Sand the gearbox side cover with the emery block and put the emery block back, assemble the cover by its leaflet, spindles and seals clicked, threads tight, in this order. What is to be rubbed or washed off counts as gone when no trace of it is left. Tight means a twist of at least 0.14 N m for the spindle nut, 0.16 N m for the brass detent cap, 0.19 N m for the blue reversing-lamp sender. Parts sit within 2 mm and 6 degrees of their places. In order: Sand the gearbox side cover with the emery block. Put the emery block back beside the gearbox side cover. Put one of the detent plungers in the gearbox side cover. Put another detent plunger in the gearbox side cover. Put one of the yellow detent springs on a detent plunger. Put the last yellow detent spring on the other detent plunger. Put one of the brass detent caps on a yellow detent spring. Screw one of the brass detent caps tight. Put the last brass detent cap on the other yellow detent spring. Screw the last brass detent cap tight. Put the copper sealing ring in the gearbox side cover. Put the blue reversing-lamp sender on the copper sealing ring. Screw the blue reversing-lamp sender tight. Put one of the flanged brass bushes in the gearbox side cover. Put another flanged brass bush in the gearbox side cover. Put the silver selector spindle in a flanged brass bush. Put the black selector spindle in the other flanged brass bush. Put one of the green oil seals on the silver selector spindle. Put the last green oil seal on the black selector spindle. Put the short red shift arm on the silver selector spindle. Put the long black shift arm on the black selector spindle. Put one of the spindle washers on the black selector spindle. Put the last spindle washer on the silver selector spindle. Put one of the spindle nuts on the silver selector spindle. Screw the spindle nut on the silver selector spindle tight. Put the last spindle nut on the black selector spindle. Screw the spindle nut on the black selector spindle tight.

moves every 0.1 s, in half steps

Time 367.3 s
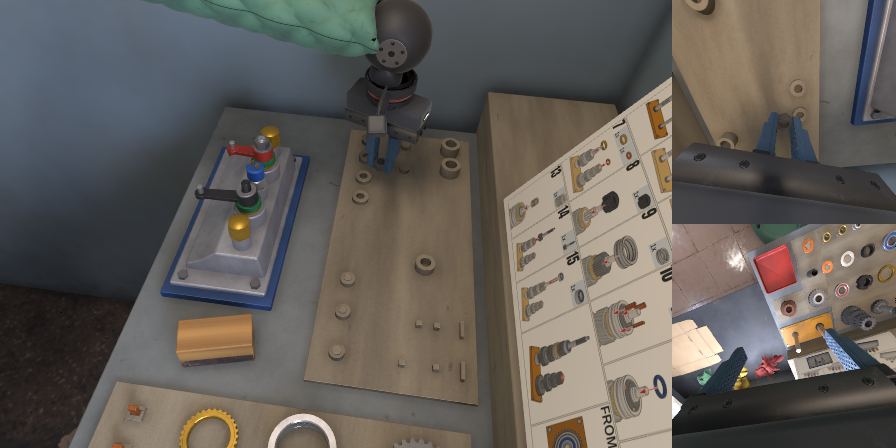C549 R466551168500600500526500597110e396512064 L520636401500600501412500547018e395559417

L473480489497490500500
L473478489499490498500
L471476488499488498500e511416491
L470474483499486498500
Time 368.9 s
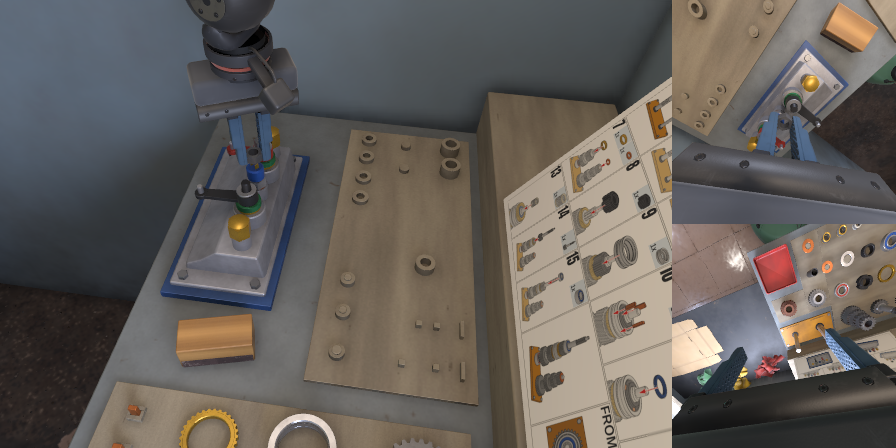C549 R466551168500600500526500597110e397511064 L475608373501600501406501467018e379475402

L470516480498486501500
L489524493
L499516498
hold
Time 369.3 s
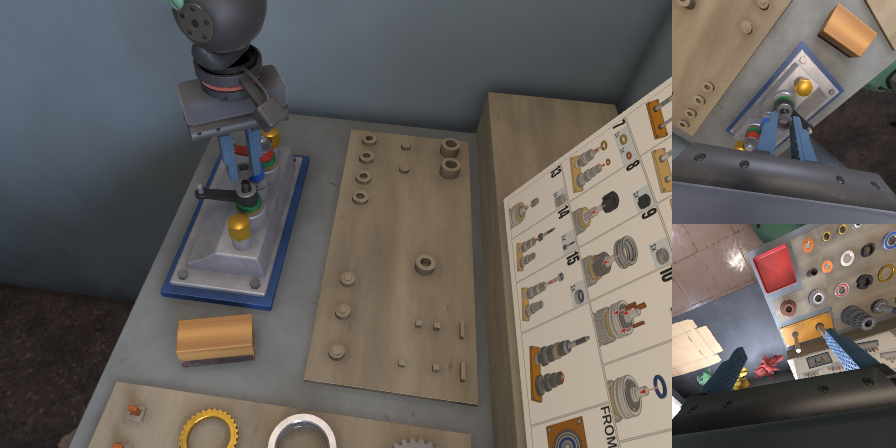C549 R467551169500600500526500597110e397512064 L473613371500600500407500463018e380475401

hold
hold
L496496498
hold
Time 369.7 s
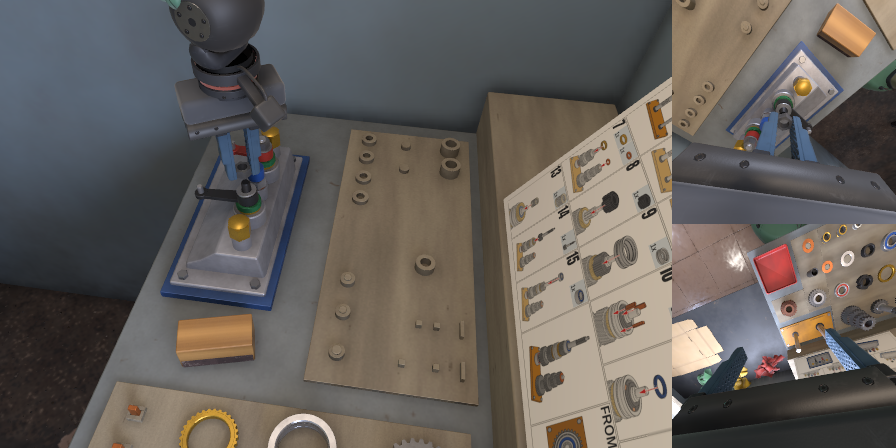C549 R466551168500600500526500597110e397511064 L472612371500600500407500463018e380475401

hold
hold
L498510501
L499522498
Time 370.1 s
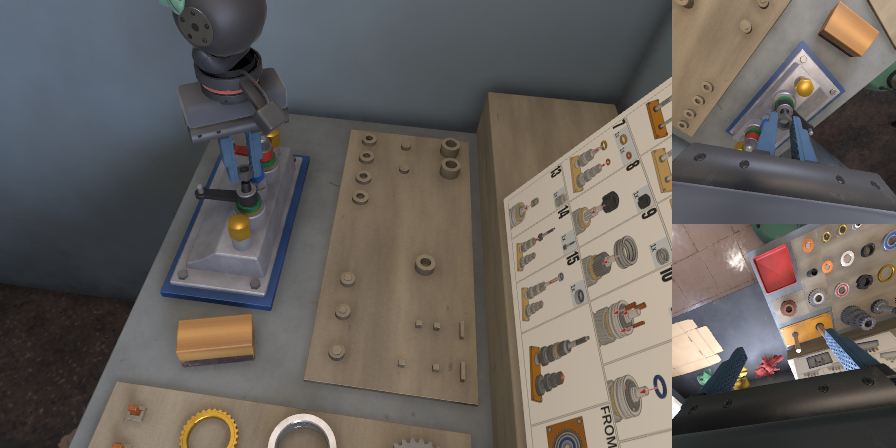C549 R467551168500600500526500597110e397511064 L473614371500600500407500463018e381476401

L499524498
L499518498502500499500
L497510500
hold
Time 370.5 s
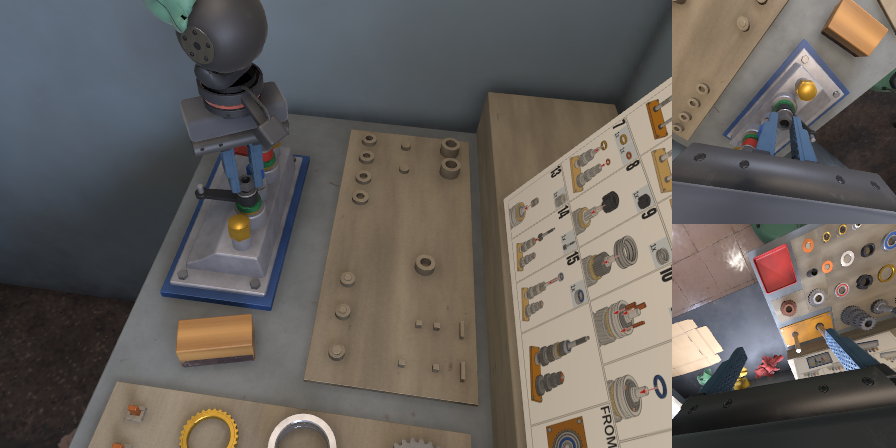C549 R466551168500600500526500597110e397511064 L473618371500600500407500463018e383478402

hold
hold
L499500498500544500500
L499500498500590500500
L497500500500606500500
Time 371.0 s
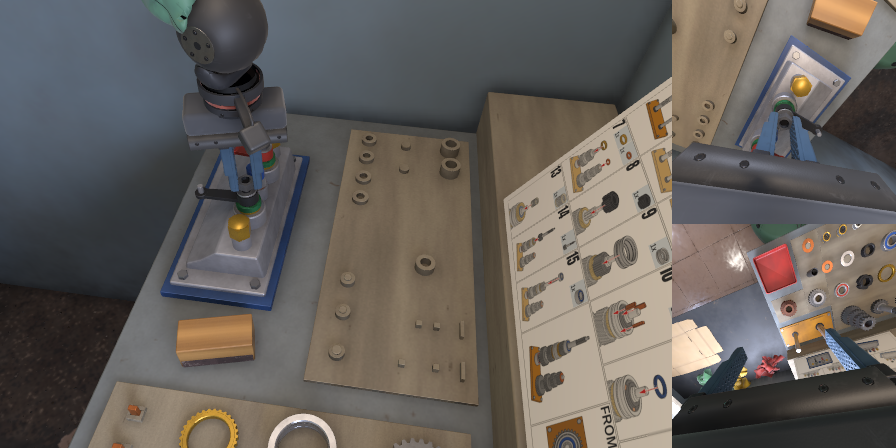C549 R467551168500600500526500597110e397511064 L473618371500600500400500494018e381481404

L497500500500610500500e495540522
L497498500500610500500
L497498500500610500500
L497498500500608500500
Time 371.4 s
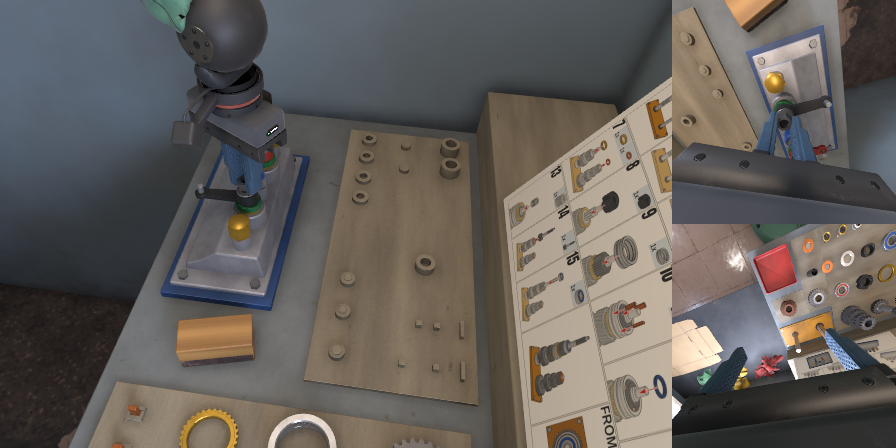C549 R466551168500600500526500597110e397512064 L473618371500600500421500561018e378487408

L497498500502606499500e503530513
L497498500502610499500
L497498500503610500500
L497498500501608502500
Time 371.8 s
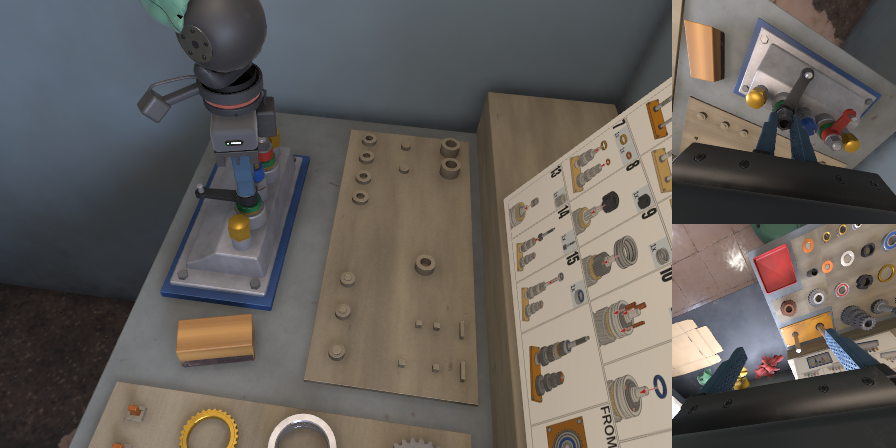C549 R466551168500600500526500597110e397511064 L473618371501600499499501600018e375491411

L497498500501608502500
L496498501502610499500
L496498501502606499500
L497498500503606500500
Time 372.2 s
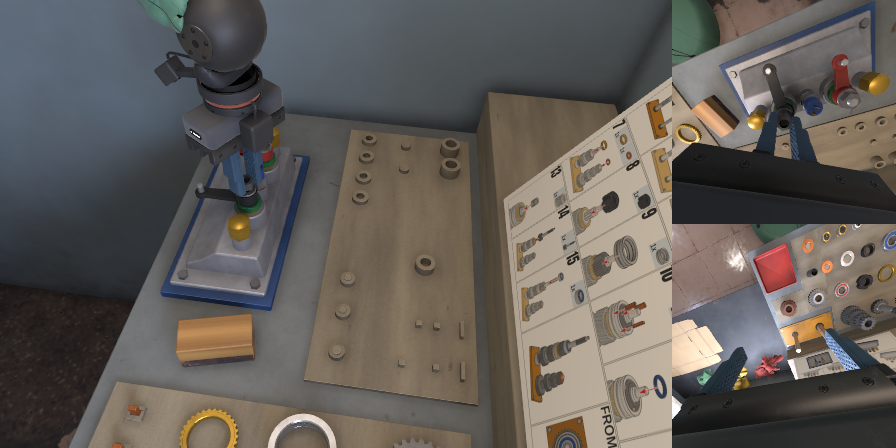C549 R466551168500600500526500597110e397511064 L473618371500600499572501569018e373495413

L498498501503606500500
L498498501502608499500
L497498503502608499500
L497498503502608499500
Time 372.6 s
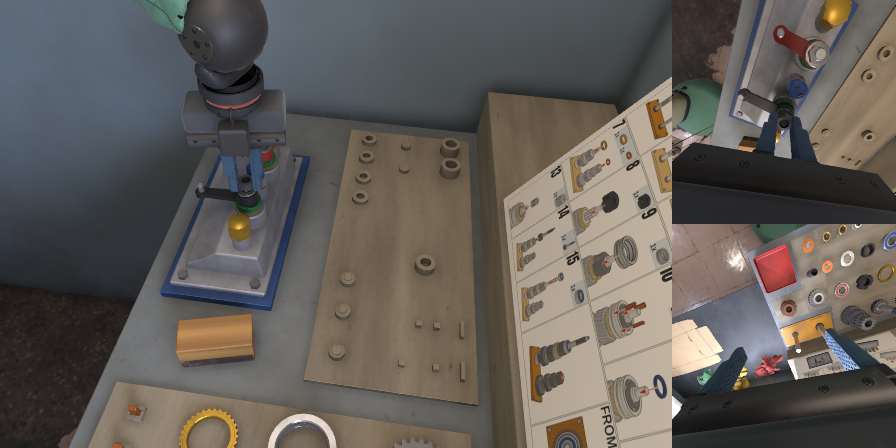C549 R466551168500600500526500597110e397511064 L473618371500600499600500496018e372498414

L498498501503606500500
L498498501503608500500
L498498501502608499500
L498498501502606499500
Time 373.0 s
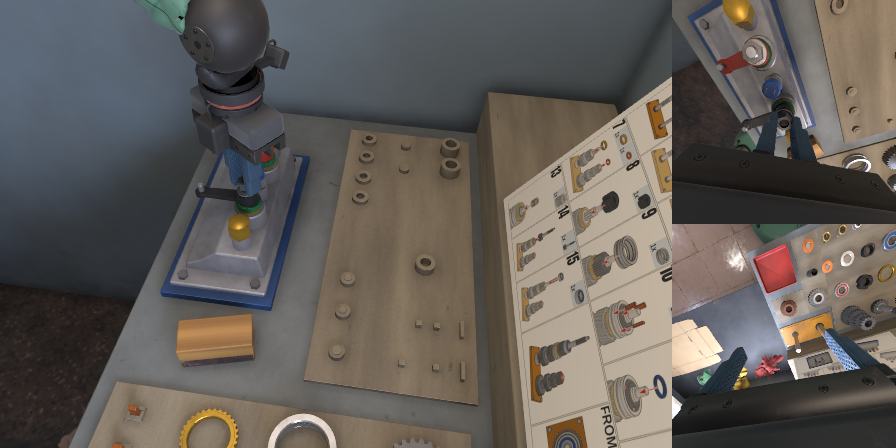C549 R467551168500600500526500597110e397511064 L473618371499600499573500432018e371500415

L498498501502608499500
L498496501502606499500
L498496501502598499500
L498496501502562499500
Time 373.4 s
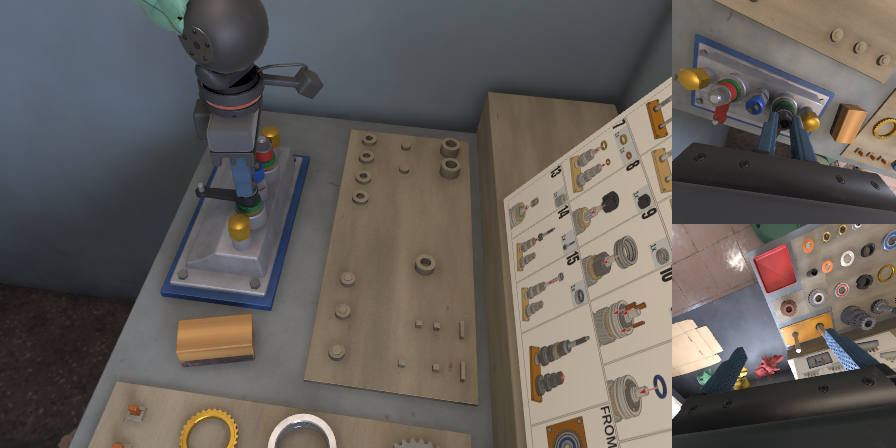C549 R466551168500600500526500597110e397511064 L473618371499600499502499400018e371502416

hold
L498496501502504499500
hold
hold
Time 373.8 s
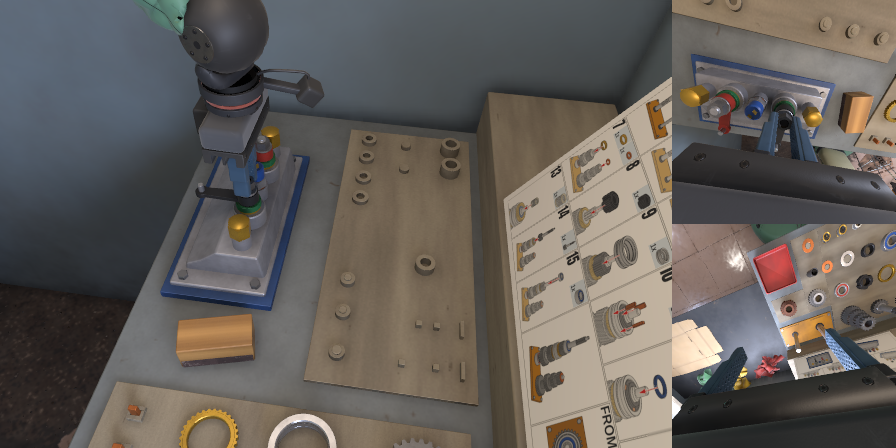C549 R466551168500600500526500597110e397511064 L473618371499600499483499401018e371502416

L498496501502498499510
L498496501502498499509
hold
hold
L497496500502496499500
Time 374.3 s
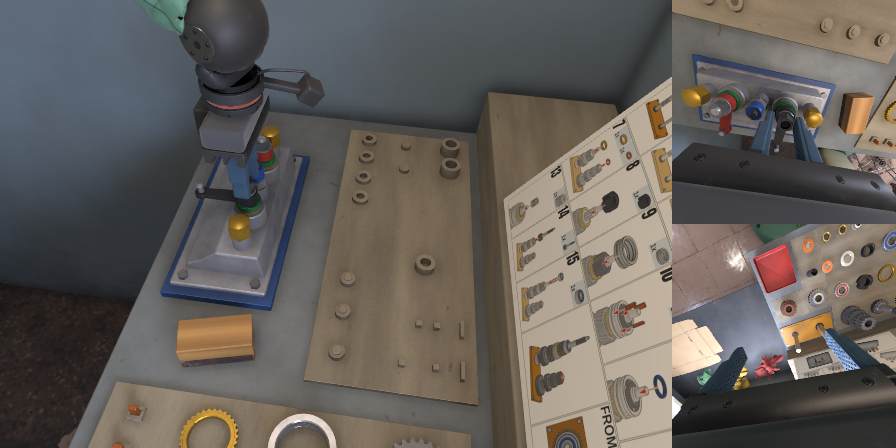C549 R467551168500600500526500597110e397511064 L473619372500600500483499401027e371502416

L496494498502484499500
L497492497500466500500
L497494497500436500500
L497496500500410500500
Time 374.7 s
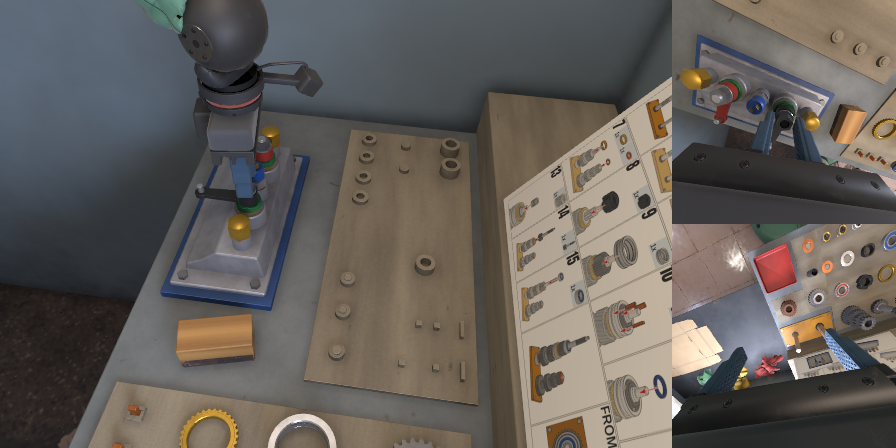C549 R466551168500600500526500597110e397511064 L473618371500600500511500401027e371501416

L497496500500398500500
L499496498500396500500
L497496497500398500500
L497496500500394500500
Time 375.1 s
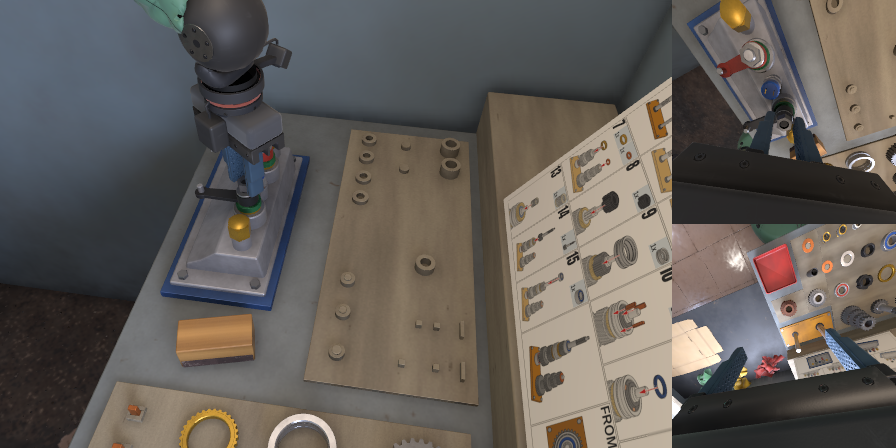C549 R467551168500600500526500597110e397511064 L473618371500600500577500436027e371500415

L497496500500396500500e519498495
L499496498500396500500
L497496497500396500500
L497496500500398500500
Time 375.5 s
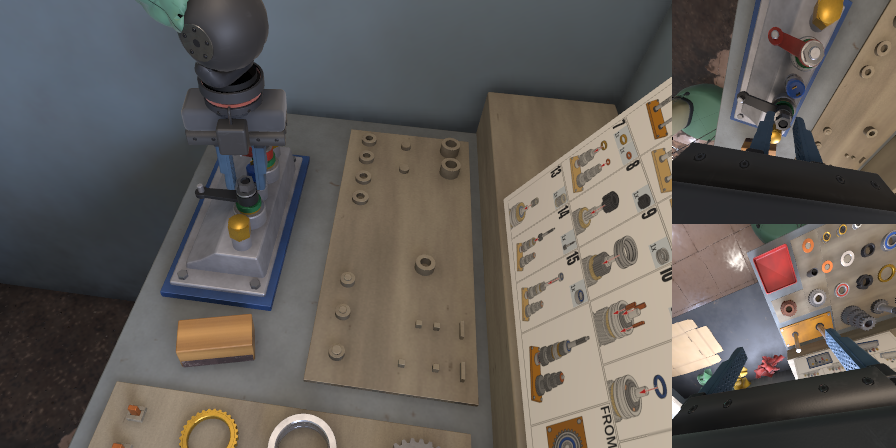C549 R466551168500600500526500597110e397512064 L473618371500600499600500501027e373497413

L497496500500398500500
L497496500500396500500
L496496498500398500500
L497498497500394500500
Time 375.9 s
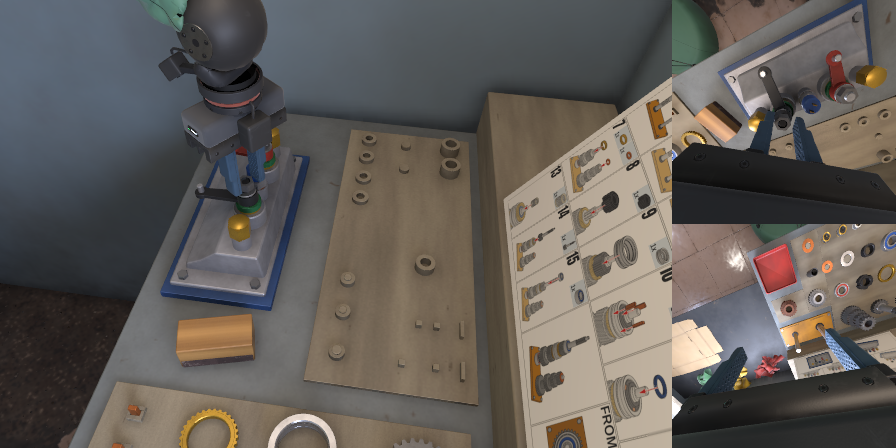C549 R466551168500600500526500597110e397512064 L473618371500600500563500577027e374494412

L499496498500396500500
L497496500500396500500
L497496500500396500500e522490492
L499496498500396500500
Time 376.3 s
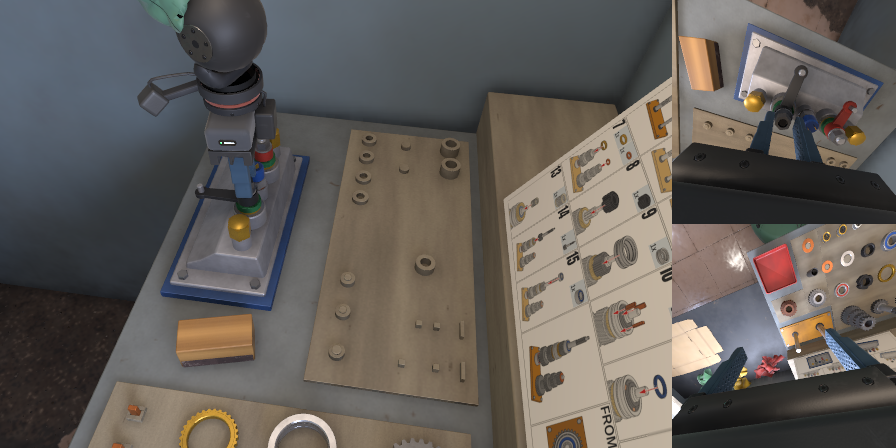C549 R466551168500600500526500597110e397511064 L473618371500600500491500600027e376490410

L499496498500394500500
L496496498500396500500
L497496500500398500500
L497496500500396500500e524486488
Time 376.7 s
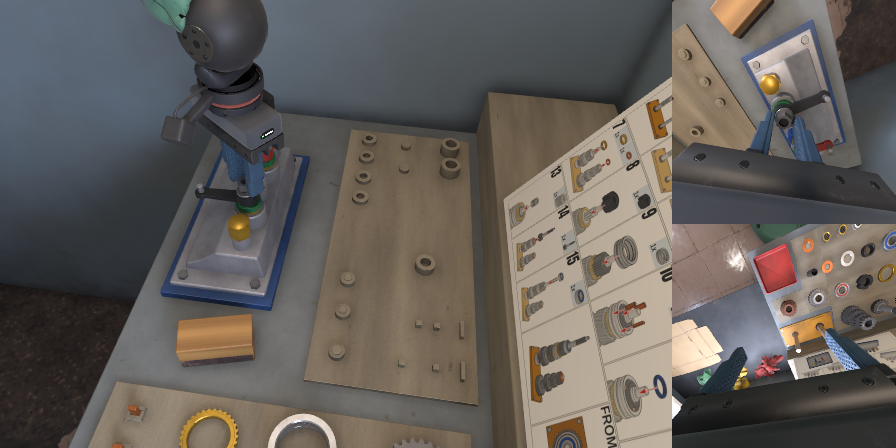C549 R467551168500600500526500597110e397511064 L473618371500600500430500571027e378486408

L497496500500396500500
L497496497502396499500
L497496500502396499500
L497496500499404498500e526484484
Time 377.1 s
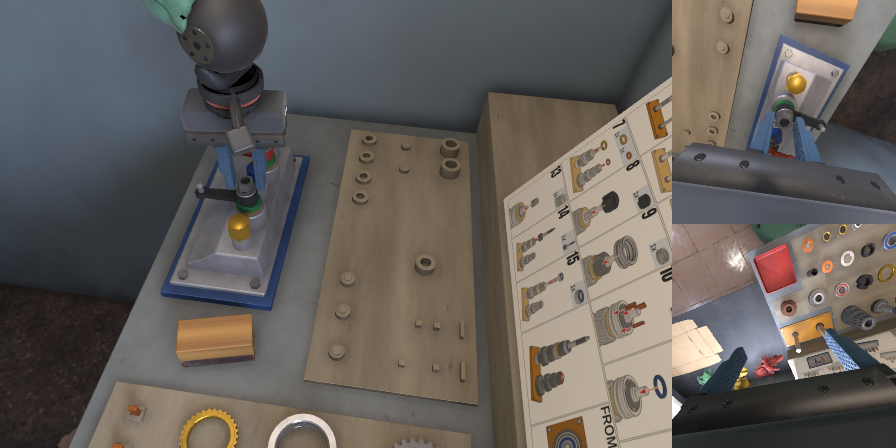C549 R467551168500600500526500597110e397511064 L473618371500600501400500491027e382480404

L496496498499440498500
L497496497500480500500
hold
hold
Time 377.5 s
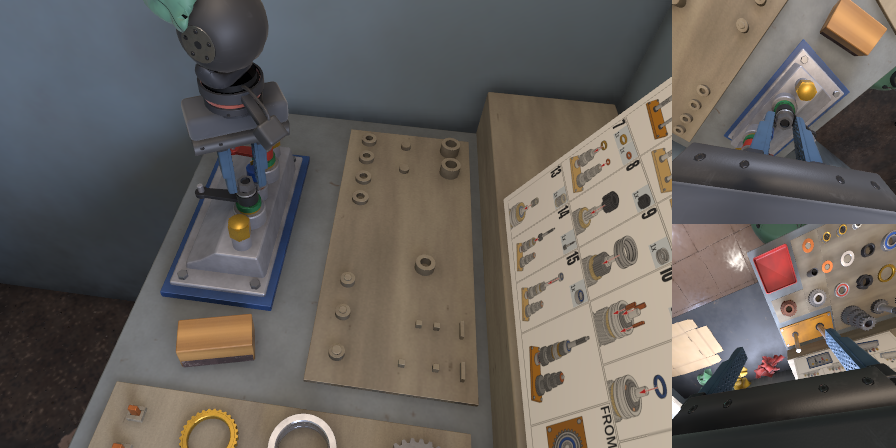C549 R466551168500600500526500597110e397511064 L473618371500600500407500464027e383478402

L497496500500500500473
L497496500
hold
hold
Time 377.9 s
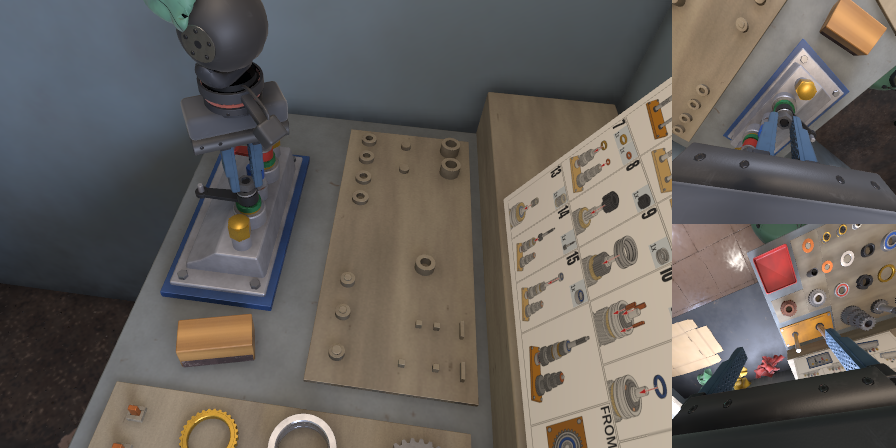C549 R466551168500600500526500597110e397511064 L473618371500600500407500464018e383478402

L497496500502504499500
L497498500502516499500
L497500500500534500500
L497502500500564500500
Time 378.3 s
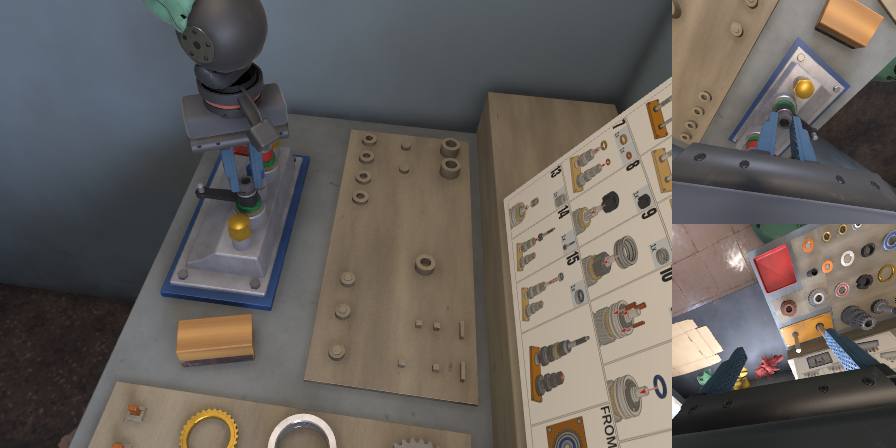C549 R467551168500600500526500597110e397511064 L473618371500600500404500472018e382479403

L497502500500590500500
L497500500500604500500
L497500500500606500500e498538520
L497500500500604500500
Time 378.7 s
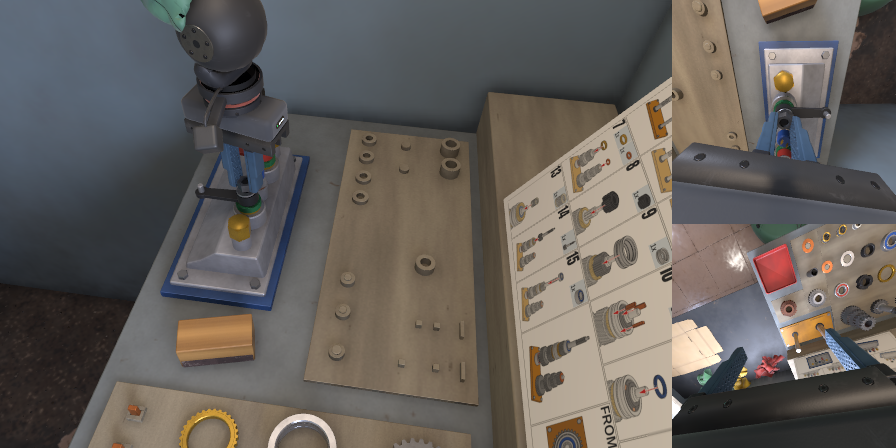C549 R466551169500600500526500597110e397511064 L473618371500600499411501546018e379485407

L497500500502608499500
L497500500502608499500
L497500500503604500500
L497500500501604502500
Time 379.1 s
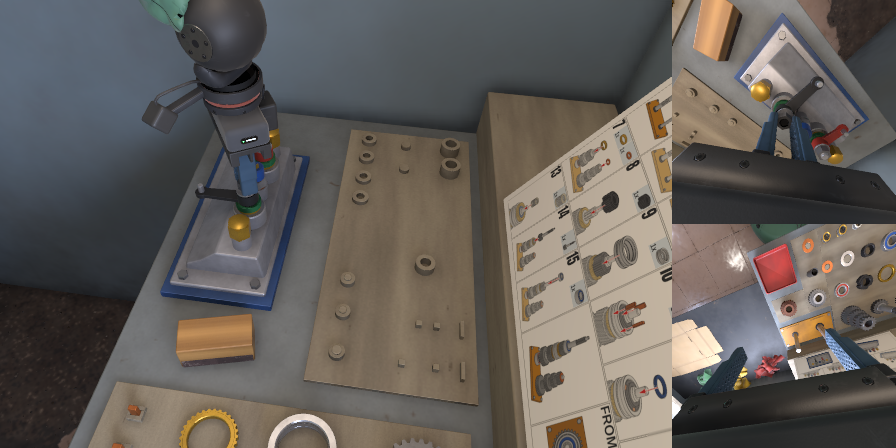C549 R466551168500600500526500597110e397511064 L473618371501600499470501595018e376490410

L497500500501606502500
L497500500502604499500
L496500501502606499500e506524508
L496500501503606500500
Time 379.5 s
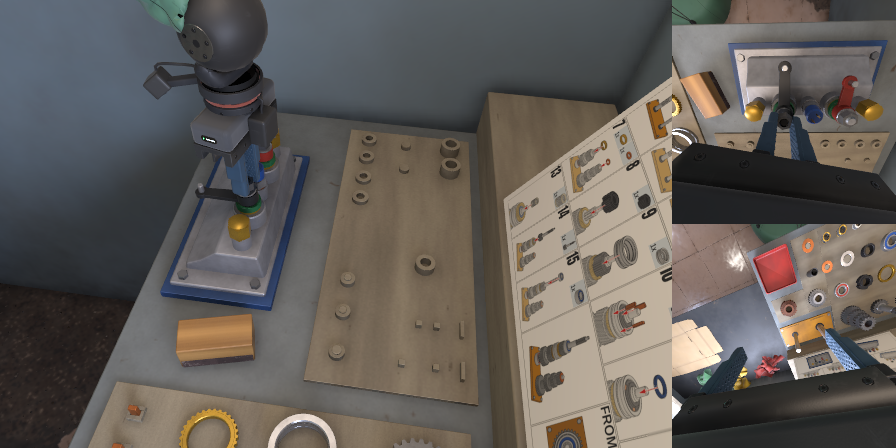C549 R466551168500600500526500597110e397512064 L473618371500600499547501588018e374493412

L496500501503604500500
L497500500503604500500
L497500500501606502500
L496500501500606500500
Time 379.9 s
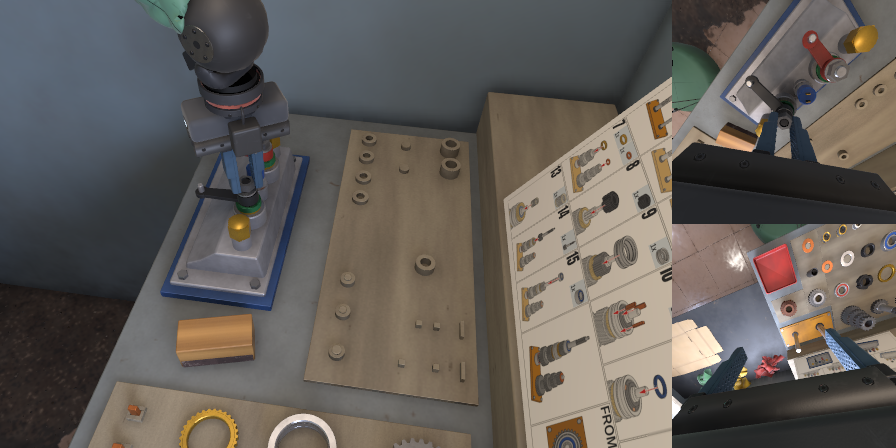C549 R466551168500600500526500597110e397512064 L473618371499600499595501530018e373496413

L496500501502606499500
L496500501502604499500
L498500501503604500500
L498500501501608502500
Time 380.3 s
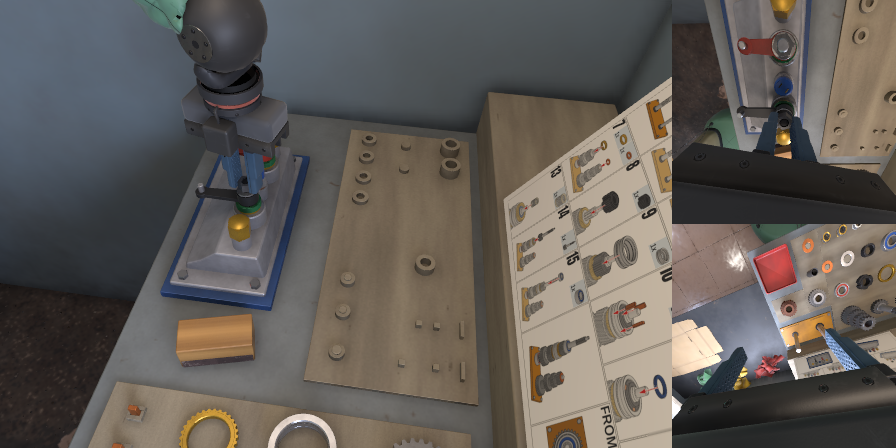C549 R466551168500600500526500597110e397512064 L473618371500600499593500463018e372499414

L498498501500604500500
L498498501502606499500
L498498501502604499500
L498498501502606499500
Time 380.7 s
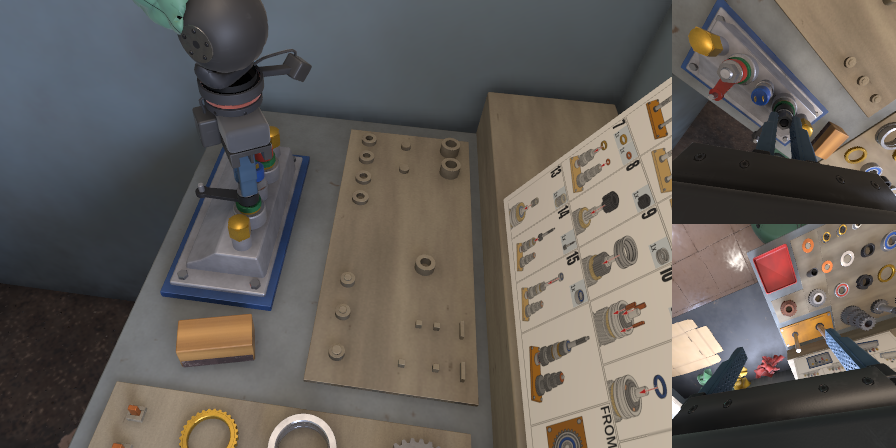C549 R466551168500600500526500597110e397512064 L473618371500600499539500408018e371501415

L498498501502598499500
L498498501503560500500
L498498501503524500500
hold
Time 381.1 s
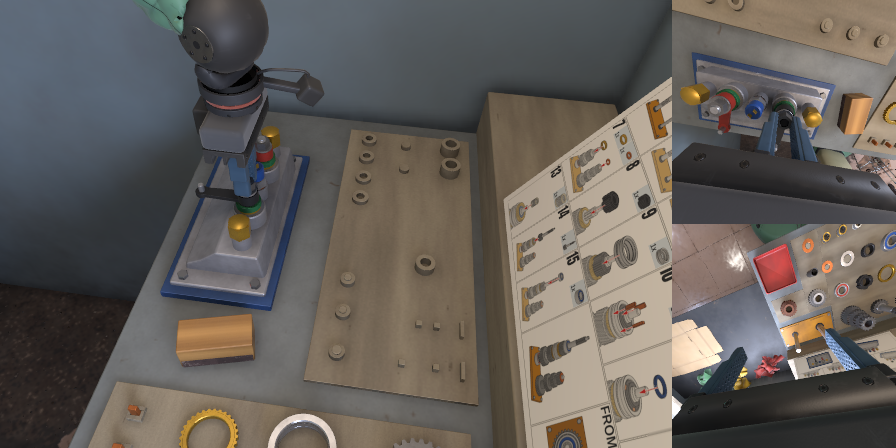C549 R466551168500600500526500597110e397512064 L473618371500600500484499401018e371502416

hold
L498498501502500499510
L498498501502500499509
hold
L497498500
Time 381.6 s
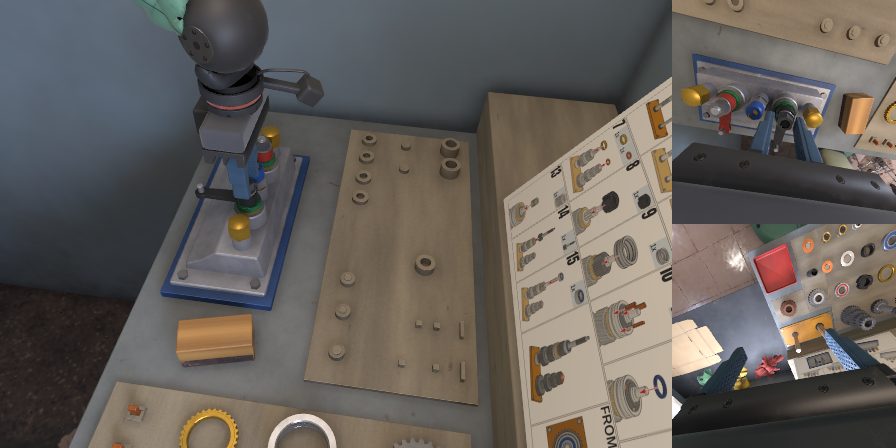C549 R467551168500600500526500597110e397512064 L473619371500600500484500401027e371502416

L496496498500498500500
L496494498500484500500
L497494500502466499500
L499494498502436499500
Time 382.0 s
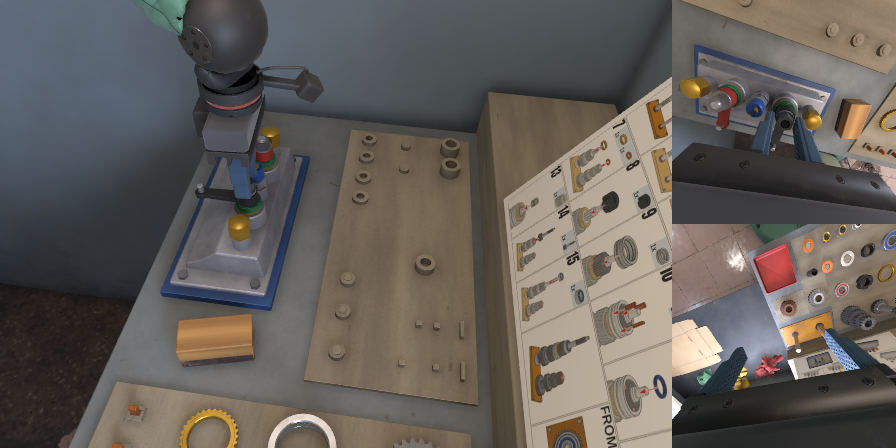C549 R466551168500600500526500597110e397512064 L473618372500600500497500400027e371502416

L499496498500410500500
L499496498500400500500
L496498498500396500500
L496498498500396500500
